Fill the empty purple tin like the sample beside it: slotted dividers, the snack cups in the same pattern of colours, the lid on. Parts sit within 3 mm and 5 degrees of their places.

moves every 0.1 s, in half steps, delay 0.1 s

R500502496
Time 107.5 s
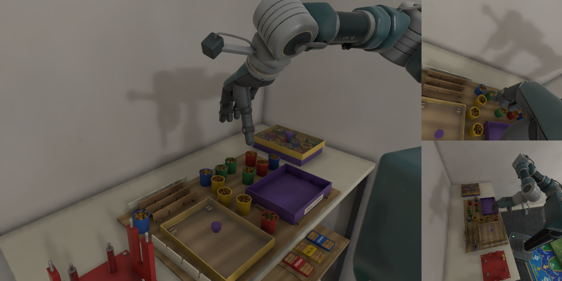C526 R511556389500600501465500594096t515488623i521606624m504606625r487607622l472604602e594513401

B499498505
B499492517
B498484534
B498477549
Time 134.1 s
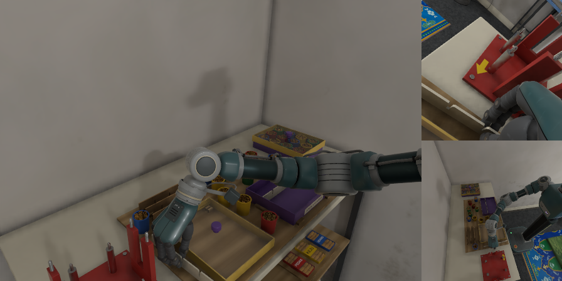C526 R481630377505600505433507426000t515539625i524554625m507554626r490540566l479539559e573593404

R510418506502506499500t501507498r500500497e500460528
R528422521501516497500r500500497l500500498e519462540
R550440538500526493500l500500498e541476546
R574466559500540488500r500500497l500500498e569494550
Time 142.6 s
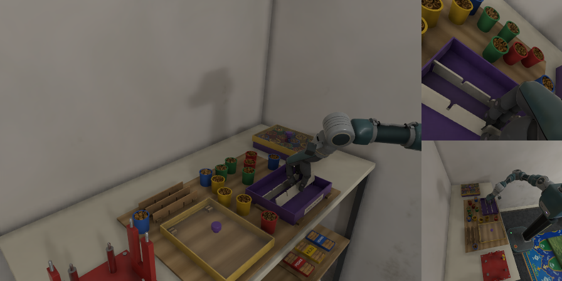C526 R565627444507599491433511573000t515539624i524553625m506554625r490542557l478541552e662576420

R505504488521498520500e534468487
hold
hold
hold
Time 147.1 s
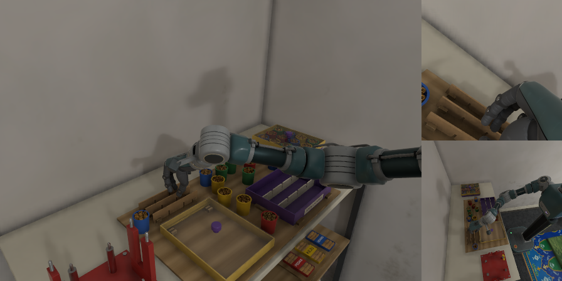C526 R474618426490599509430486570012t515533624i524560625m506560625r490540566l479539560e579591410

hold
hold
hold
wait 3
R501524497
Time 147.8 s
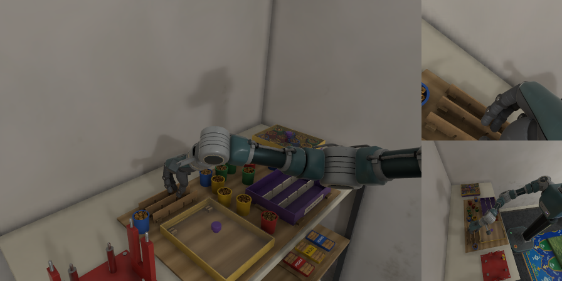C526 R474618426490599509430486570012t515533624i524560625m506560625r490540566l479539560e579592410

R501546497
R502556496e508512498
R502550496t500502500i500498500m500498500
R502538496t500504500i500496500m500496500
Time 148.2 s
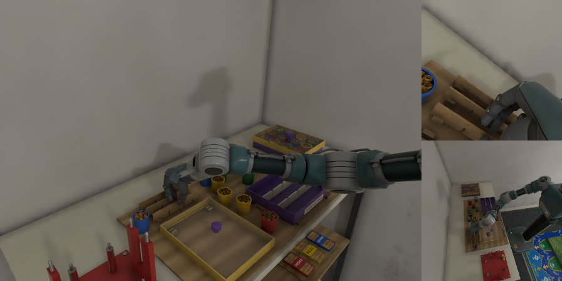C526 R474627426490599509430486570012t515533624i524560625m506560625r490540566l479539560e580594409

R500524496i500496500m500496500
Rt500504500i500495500m500496500
R501504497t500504500i500495500m500496500
Ri500495500m500496500
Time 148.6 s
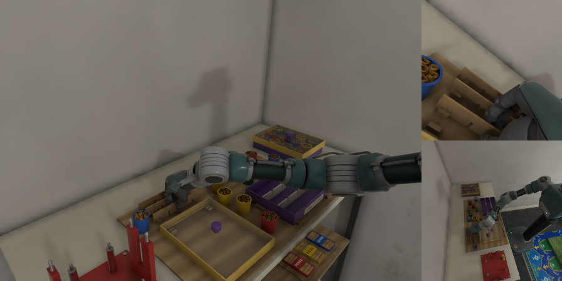C526 R474631426490599509430486570003t515538624i524555625m506556625r490540566l479539560e580596408

R501498497t500504500i500498500m500501500
R501478497t500503499i499498499m500499499r500500499
R502454496t500506497i499497498m500497498r500500497l500500497
R506428499502498499500i499496498
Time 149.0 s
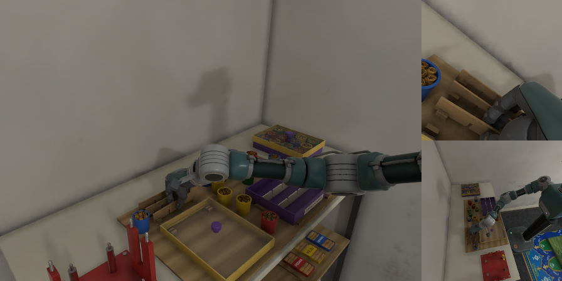C526 R474628426490599509430486570001t515539625i524554626m506555625r490540566l479539560e580596408

R513416502502492499500t501507498i499495499m500495499r500500497
R537422511500482500500i499496499r500500497l501500498
R567440519499468498500m499497499l501501498e573474557
R598466529501456497500r500500497l501501498e613482564
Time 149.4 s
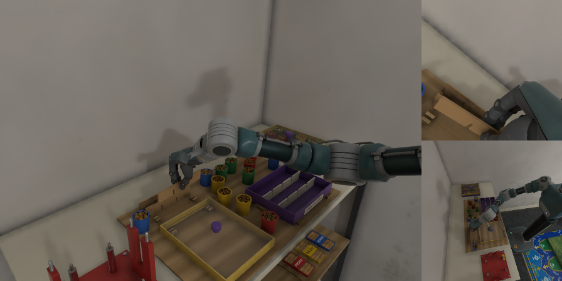C526 R479613427489599509424486563000t515539624i524553626m507553625r490540562l479539556e582591413

R617486534501446497500r500500497l500500498
R625500536501440497500
R625502536501440497500r500501498l500501498
R625502536500440496500
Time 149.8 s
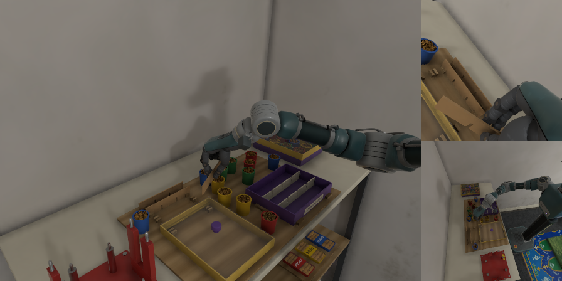C526 R503610435489599506405488530000t515539624i524553625m506554625r490540559l479540554e608588424

R625500536500440496500
R625502536498440497500
R625502536498440497500r500501499
R625504536498440497500
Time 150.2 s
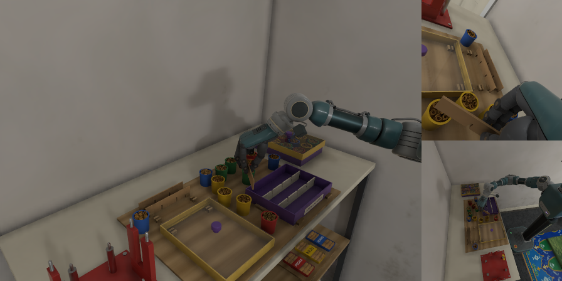C526 R529610443490600501401491488000t515539624i524553625m506554625r490541558l479541553e633582428

R625502536501440497500
R622504535500440496500
R617508534500444496500
R598518526498452497500
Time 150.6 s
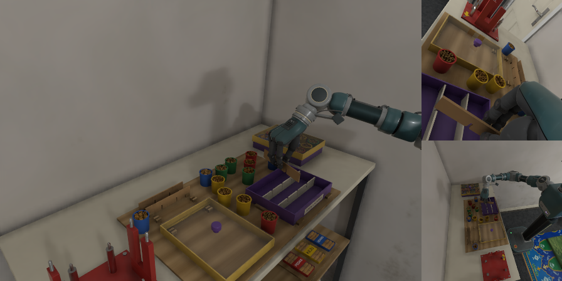C526 R554610451493600497415492449000t515539624i524553625m506554625r490542558l479541553e646577426

R577528520498464497500
R550540510498476497500
R528544504501486497500
R512532500
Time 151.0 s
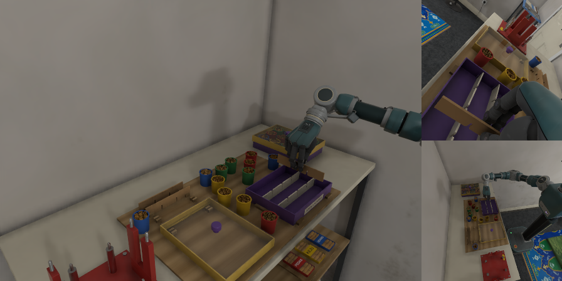C526 R568616455495600495429492430000t515539624i524553625m506554625r490542558l479541552e649576426

R503514498
hold
hold
R501506495501502506500
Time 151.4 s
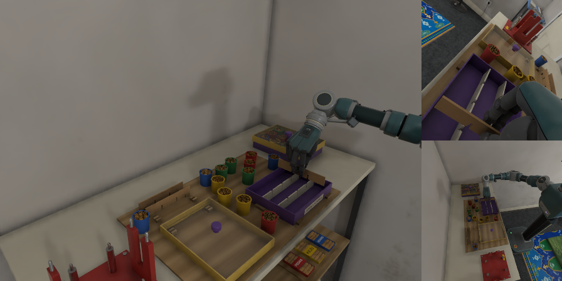C526 R568619455495600495430493429000t515539624i524553625m506554625r490542558l479541552e649577425

R502510496503502510500
R502514496505502509500
R501514497
R501512495
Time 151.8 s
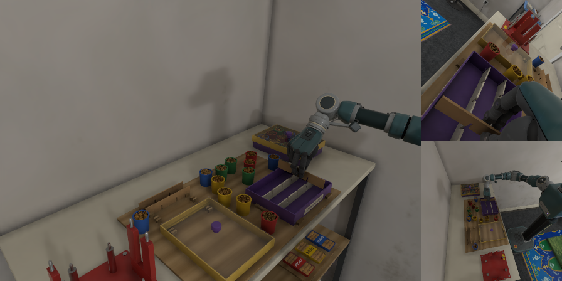C526 R569621455490599497429491430000t515539624i524553625m506554625r490542558l479541552e652577424

R503506494499500498500
R503504494496500498500
R500506496495500496500t500508498
R498510497495500496500
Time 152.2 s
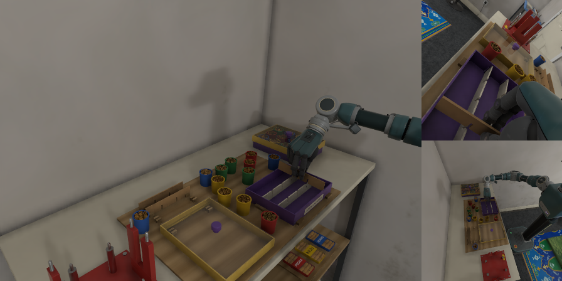C526 R569622455491599496429490430000t515539624i524553625m506554625r490542558l479541552e652578424

R499510498497500495500
R499512498498500497500
R500512496
hold
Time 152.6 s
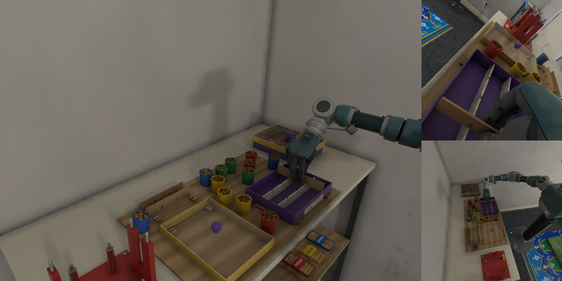C526 R568625455494600493429491430000t515540625i524553625m506554625r490542558l479541552e649579424

hold
R501500497
hold
R501502497
R501510497502502499500
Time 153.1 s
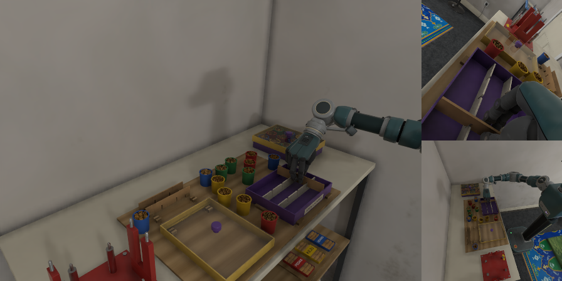C526 R569625455494600493429491430000t515540625i524553625m506554625r490542558l479541552e649580424

R500520496
R500524496503502498500
R500524496t501505498i499497499m500497499
R501516495t500502500i500499500m500499500
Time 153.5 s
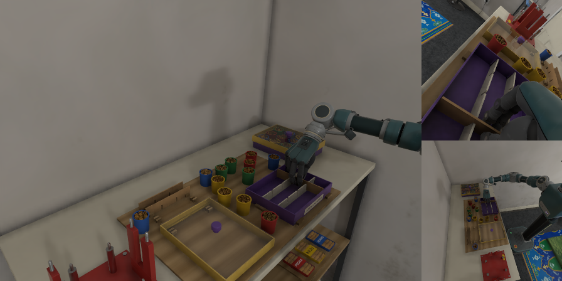C526 R569629455495600495428492431000t515540625i524553625m506554625r490542558l479541552e649580424

R501508497t500499500i500501500m500501500
Rt500499500i500501500m500502500
R501504497t500498500i500502500m500502500
Rt500497500i500503500m500503500
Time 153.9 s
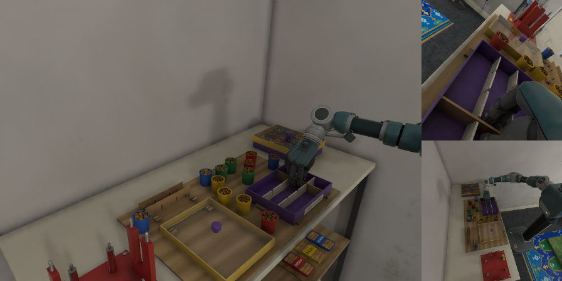C526 R569631455495600495428493431002t515538625i524555626m506556626r490542558l479541552e649581424

Rt500494500i500506500m500505500r500500501l500500501
Ri500506500m500505500r500498503l500500503
Rr500499506l500499503
R500498496l500500503
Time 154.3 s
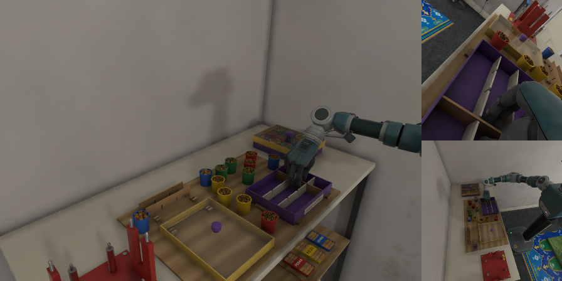C526 R569631455495600495428493431013t515533625i524560626m506561626r490541560l478541554e649581424

Rr500500504l500500502
R500498496l500500502
Rr500500502
Rl500500501
Rl500500501
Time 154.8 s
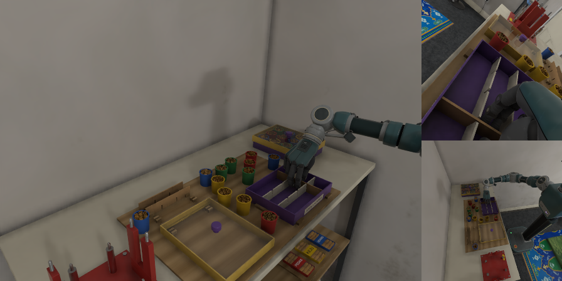C526 R568631455495600495428493431015t515532625i524562626m506562626r490540565l478540558e649581424

R502486496r500500501
R501460495l500499501e494482510
R494436494501504502500t500501500i500499500m500499500l501499501
R481422490501510502500l501499501
R455428487500520500500
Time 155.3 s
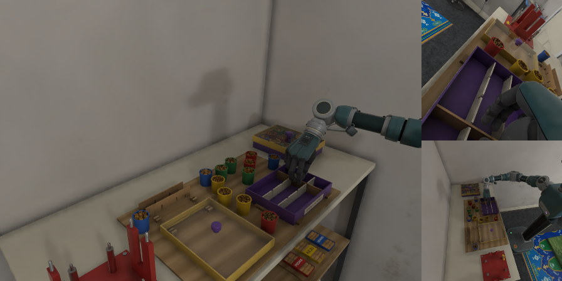C526 R568623455494600495427492432015t515532625i524561626m506561626r490540566l478540559e650578425

R423448480500532500500
R397474474499544503500
R383490471500552504500
R378496469500556504500
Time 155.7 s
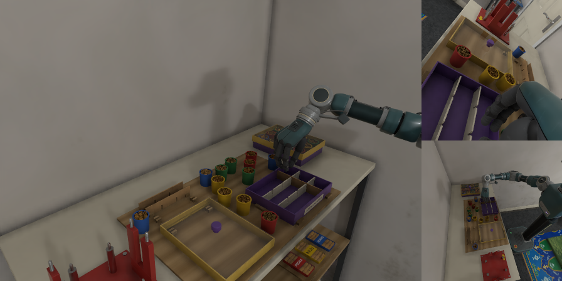C526 R554612452493600496415492448013t515533625i524561626m506561626r490540566l479539559e646577426

R376500466502556503500
R376502466502556503500
R374500467500556504500
R374500467500556504500
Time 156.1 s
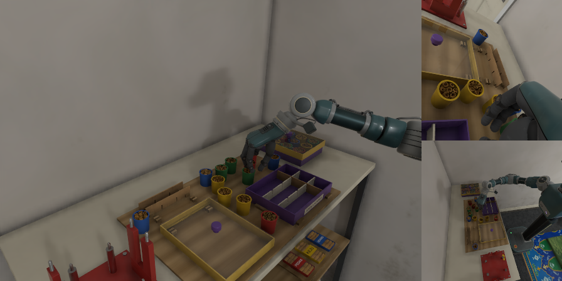C526 R529612446491600500402491485013t515533625i524561626m506561626r490540566l479539559e634581428

R376502466499556503500
R376504466501556502500
R374504467502556503500
R376504466502554503500e367506466
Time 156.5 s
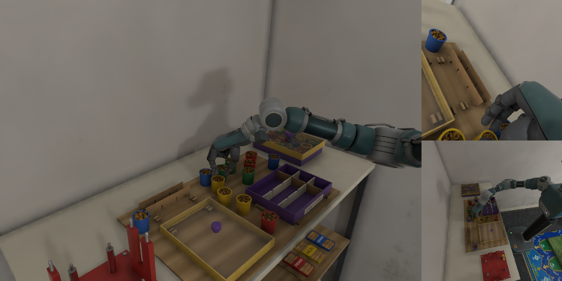C526 R503611440489599503404489525013t515533625i524561626m506561626r490540566l479539559e612586426

R379504467501554502500e364496457
R392510470501548502500e374490451
R413518474501540502500
R439528482502530499500
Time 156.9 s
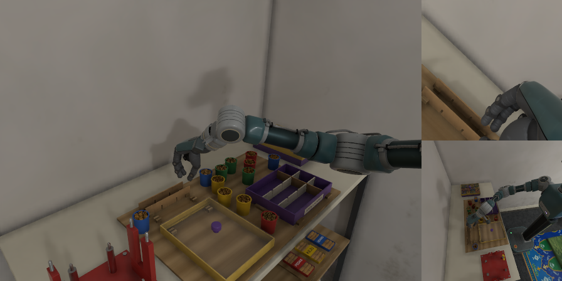C526 R478611434489599507419487558013t515533625i524561626m506561626r490540566l479539559e585586417

R462540487502520499500
R481536490502510499500
R494520494
hold
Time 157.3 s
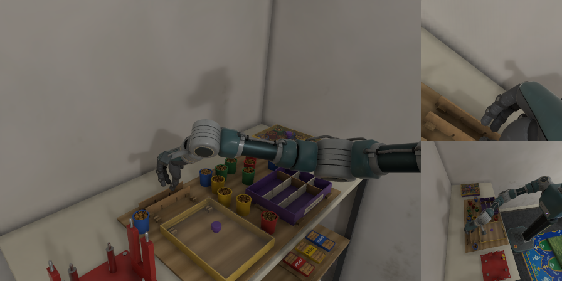C526 R468617432491599510429487570013t515533625i524561626m506561626r490540566l479539559e574587410

R500502496
R500502496
R500514496
R502534496
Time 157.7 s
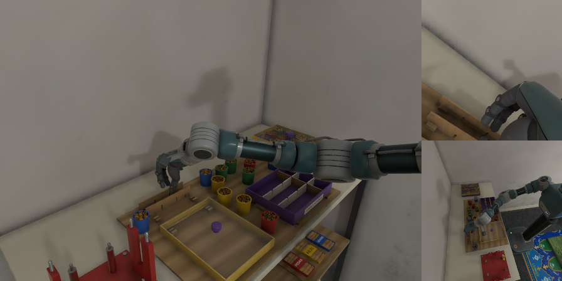C526 R468618432491599510430486570013t515533625i524561626m506561626r490540566l479539559e574587409

R502552496
R502556499
R501546497t500506500i500494500m500494500
R502530496
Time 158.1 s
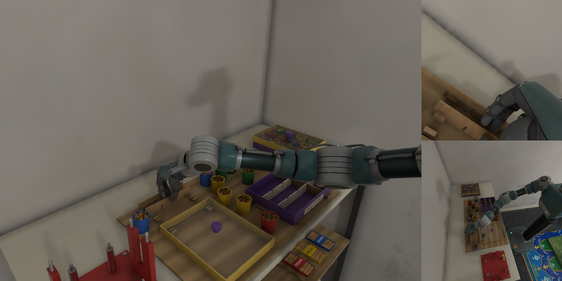C526 R468628432491599510429487570013t515533625i524561626m506561626r490540566l479539559e574590408

R501514497t500506500i500493500m500494500
Rt500506499i500494499m500494499
Rt500503499i500498499m500498499
Rt501507497i499497498m500497498r500500498l500500498
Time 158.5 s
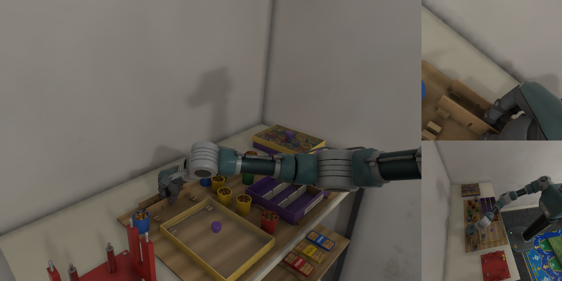C526 R468631432490599510430486570000t515539625i524554626m506554626r490540566l479539559e575592407

R501490495t501508497r500500497
R501468495i499496498m500496498l500500497
R503442498i499495499r500500497e498472520
R506420499501498502500r500500497l501501498e502464527
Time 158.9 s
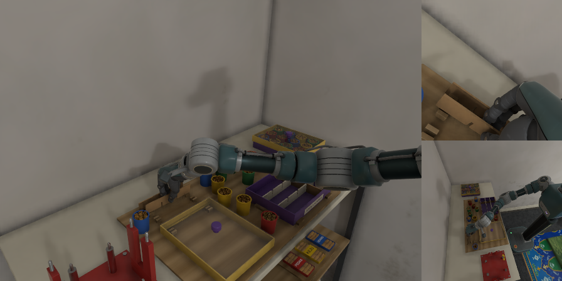C526 R468627431490599510430486570000t515540624i524554625m506554625r490540563l479539557e575591407

R524416502500488500500l501501498
R550428506499474498500r500500497l500501498
R581452513501462497500
R603476514501450497500r499501497l500500498
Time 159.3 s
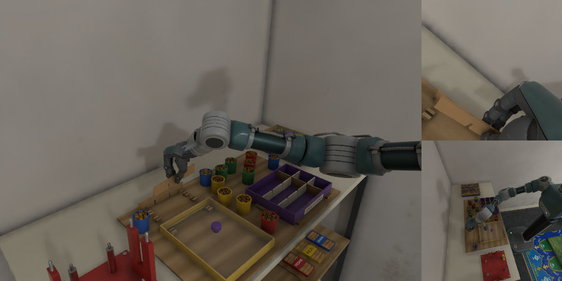C526 R475611433490599509422487561000t515539624i524553626m506554625r491540560l479540554e580586414

R616494516501442497500
R620500516499440498500
R620500516499440498500
R617502515500440496500r500502499l500501499
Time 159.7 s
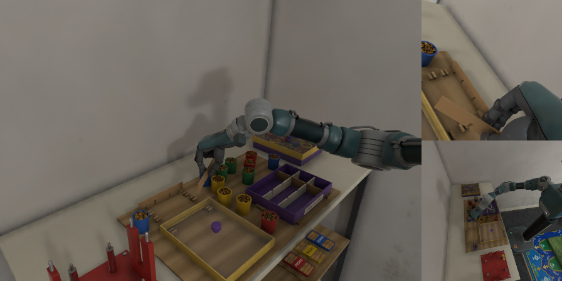C526 R499609436489599505404488525000t515539624i524553626m506554625r490541558l479540553e605586425

R617502515500440496500
R618502517500440496500
R620502516499440498500
R620502516498440497500
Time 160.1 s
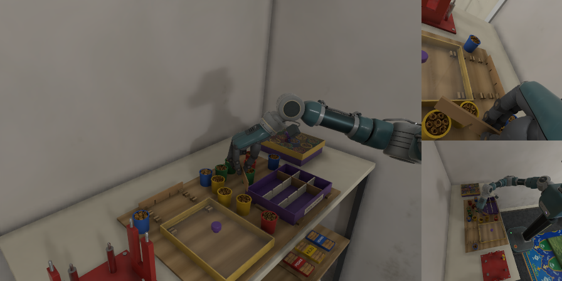C526 R523610440491600501402491483000t515539624i524553626m506554625r490543557l478541552e627582428

R618504517500442496500
R616504516500442496500e545478497
R605512513498448497500e531484498
R587520510498456497500e520490498
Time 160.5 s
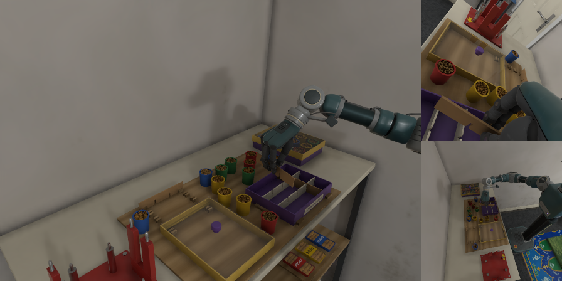C526 R548610444493600497417493445000t515539624i524553626m506554625r490543557l478541552e642578427

R561534506499468498500
R536544502501482497500
R518540499501492497500
R508522498
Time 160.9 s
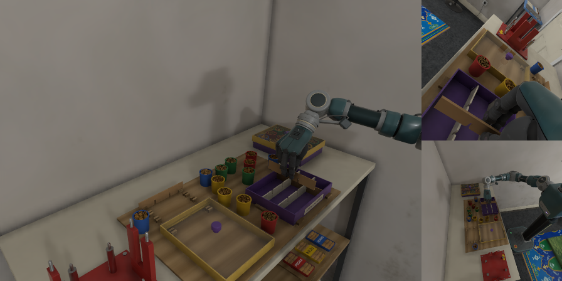C526 R559617446495600495429493430000t515539624i524553626m506554625r490543557l478541552e647577426

hold
hold
R501500497500500500500
hold
hold
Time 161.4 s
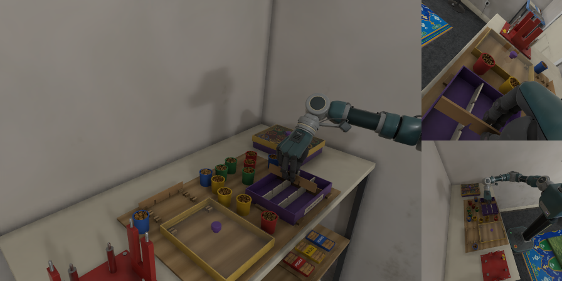C526 R559618446495600495429493430000t515539624i524553626m506554625r490543557l478541552e647578426

R498506497502500503500
R498512497504502507500
R500516496
R502516496
